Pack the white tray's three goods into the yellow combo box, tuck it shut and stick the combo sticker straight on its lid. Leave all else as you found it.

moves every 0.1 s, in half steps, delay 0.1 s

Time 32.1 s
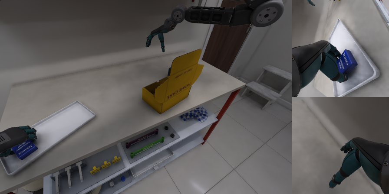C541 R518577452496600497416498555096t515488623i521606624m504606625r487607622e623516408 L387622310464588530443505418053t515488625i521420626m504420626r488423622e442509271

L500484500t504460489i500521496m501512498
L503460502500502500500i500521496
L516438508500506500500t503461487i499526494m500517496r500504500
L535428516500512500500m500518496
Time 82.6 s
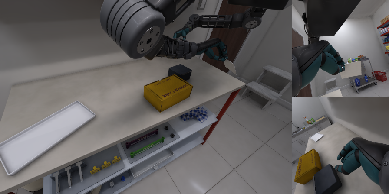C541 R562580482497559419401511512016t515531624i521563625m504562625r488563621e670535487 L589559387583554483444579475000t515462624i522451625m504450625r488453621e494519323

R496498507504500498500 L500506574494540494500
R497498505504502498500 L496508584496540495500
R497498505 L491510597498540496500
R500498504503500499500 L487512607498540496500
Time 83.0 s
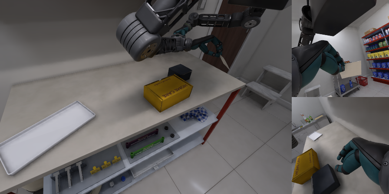C541 R561579483498562421402512512016t515531624i521563625m504562625r488563621e669535488 L589560401576549458442581488000t515462624i522451625m504450625r488453621e497532349

L484514609499536495500
R500500500 L482514604499532495500
L484510581500524496500
L489508557501516498500
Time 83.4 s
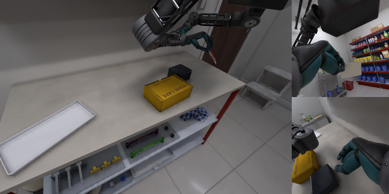C541 R561579484498563422402513512016t515531624i521563625m504562625r488563621e669535489 L585563422565546439444583502000t515462624i522451625m504450625r488453621e506536380

L493506526500508500500t502488496i498507497m501505497
hold
hold
hold
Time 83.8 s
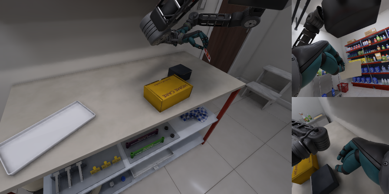C541 R561579484498563422402513513016t515531624i521563625m504562625r488563621e669535489 L583564430560545434445583507000t515461624i520451625m504450625r488453621e510535390

hold
hold
Li500508497m500503498
L500502500
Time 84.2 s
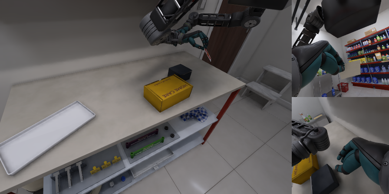C541 R561579484498562422402513513016t515531624i521563625m504562625r488563621e669535489 L583564430560545434445583507000t515461624i520451625m505450624r488453621e510535389

hold
hold
hold
B500503497
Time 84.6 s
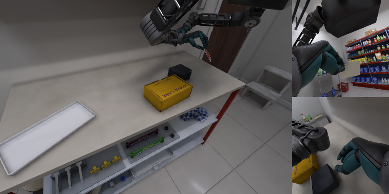C541 R561579484498562422402513513016t515531624i521563625m504562625r488563621e669535489 L583564429560545434445583506000t515461624i520451625m504450624r488453621e510535389

B503511488
B506522475
B509534461
B511545449
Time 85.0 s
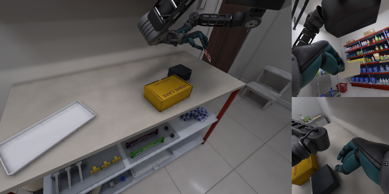C541 R561579483495563422402513516016t515531624i521563625m504562625r488563621e669535484 L581564428558545432445583508000t515461624i520451625m504450624r488453621e507535390

B512554439
B511561432
B508566427
L498500499 B505569424
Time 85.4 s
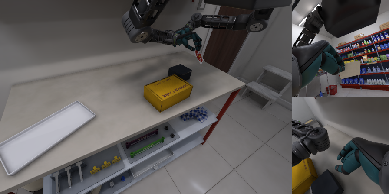C541 R557579478483563424406512532016t515531624i521563625m504562625r488563621e664535461 L568564420546545423447583517000t515461624i520451625m504450624r488453621e489535395

B502568425
B498565429
B494558435
B493550443
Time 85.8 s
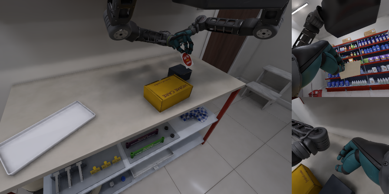C541 R553579467467563429415512551016t515531624i521563625m504562625r488563621e655535428 L552564408529545415452583528000t515461624i520451625m504450624r488453621e470535401

B493539454
Lm500503499 B494528467
B496516481
hold
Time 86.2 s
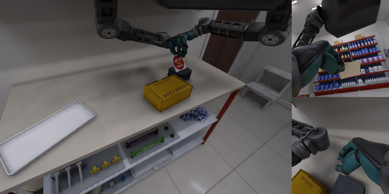C541 R552579457457562435423512562016t515531624i521563625m504562625r488563621e647535405 L542564399517545412456583534000t515461624i520451625m504450624r488453621e460535404

hold
hold
hold
hold
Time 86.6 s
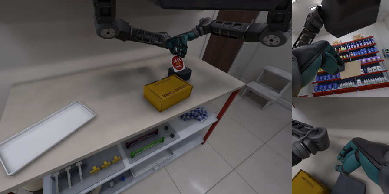C541 R552579457457563435423513563016t515531624i521563625m504562625r488563621e646535403 L542564399516545412457583535000t515461624i520451625m504450625r488453621e459535404

hold
hold
R500508500e500508500 L500508500e500508500
R500522500e500522500 L500522500e500522500
R500538500e500538500 L500538500e500538500
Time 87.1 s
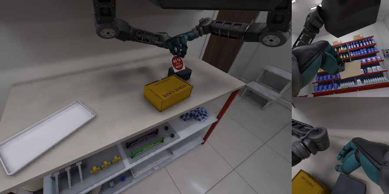C541 R552580456457563435423513563016t515531624i521563625m504562625r488563621e646535403 L542564399516545412457583535000t515461624i520451625m504450625r488453621e459535404

R500550500e498546499 L500550500e503546499
R500556500e497548498 L500556500e505548499
R500550500e498544499 L501550498e503544499
R500542500e500542500 L501542498e500542500
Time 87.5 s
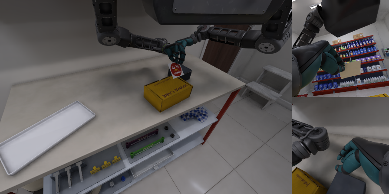C541 R552589457457562435423513563016t515531624i521563625m504562625r488563621e646544403 L542574399516545412457583535000t515461624i520451625m504450625r488453621e460544404

R500538500e502542501 L500538500e497542501
R500530500e504540500 L499530502e495542501
R500516500e504524500 L500516500e495526501
hold
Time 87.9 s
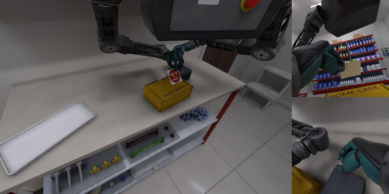C541 R552598456457562435423513563016t515531624i521563625m504562625r488563621e646552403 L542582399516545412457583535000t515461624i520451625m504450625r488453621e459553404

hold
R500502500
hold
L499504502502502501500
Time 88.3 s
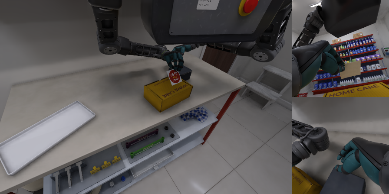C541 R552598457457563435423512563016t515531624i521563625m504562625r488563621e646553403 L542583399516545412457583535000t515461624i520451625m504450625r488453621e459554404

L496522507509508501500
L496542511518514501500
L497548510515512502500
L498544508511506504500
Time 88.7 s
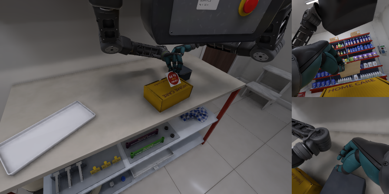C541 R552598456457562435423513563016t515531624i521563625m504562625r488563621e646553403 L541587400511550414458581542000t515461624i520451625m504450625r488453621e462553406

L495536504514500508500
L494530506521500512500
L496524507527500516500
L497520505533500520500
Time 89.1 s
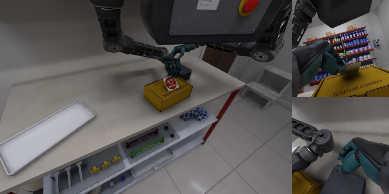C541 R552598456457562435423513563016t515531624i521563625m504562625r488563621e646553403 L540595401506559420455573551000t515461624i520451625m504450625r488453621e463552407

L498516503534500521500
L498514499533500520500
L501512498531500519500
L501510498529500517500t503489496i500509496m500502499
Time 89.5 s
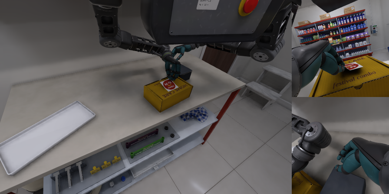C541 R552598456457562435423513563016t515531624i521563625m504562625r488563621e646553403 L539599403497575433447555564000t515461624i520451625m504450625r488453621e459548410

L501506498519500511500
hold
Li498507497
hold
